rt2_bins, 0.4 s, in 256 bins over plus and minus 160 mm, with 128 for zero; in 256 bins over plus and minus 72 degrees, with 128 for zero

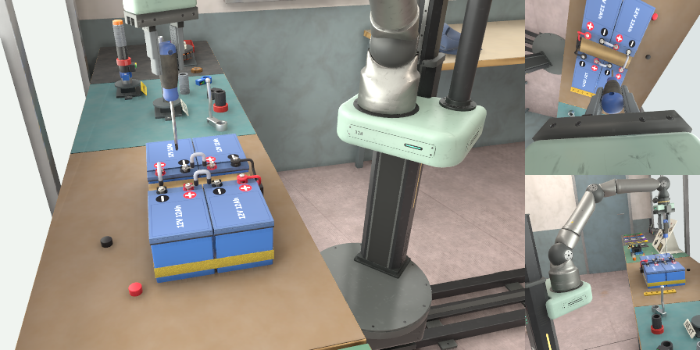R 590 -199 1082, 0 0 -100, 96 -28 0, 31. Camera 1133 392 1312, -70 -51 -50, -58 81 -1

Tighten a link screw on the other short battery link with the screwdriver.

0 122 133 113 129 128 174 253
